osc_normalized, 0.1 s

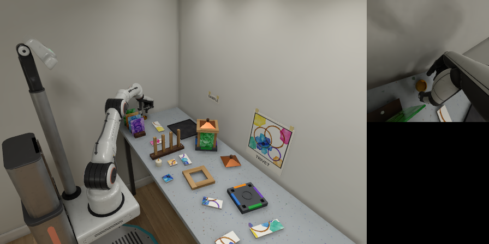R 619 648 48, 2 0 -100, 82 57 2, 40, tips 21 24 176, 22 108 178, 9 62 105, -14 57 94, -30 55 84. Base. Camera -94 -799 903, 53 68 -51, 80 -60 2

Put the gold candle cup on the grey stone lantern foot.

[0.001, 0.000, -0.008, 0.000, 0.000, 0.000, 0.42, 0.000, 0.000, 0.000, 0.000, 0.000, 0.000, 0.000, 0.000, 0.000, 0.000, 0.000, 0.000, 0.000, 0.000, 0.000, 0.000, 0.000, 0.000]
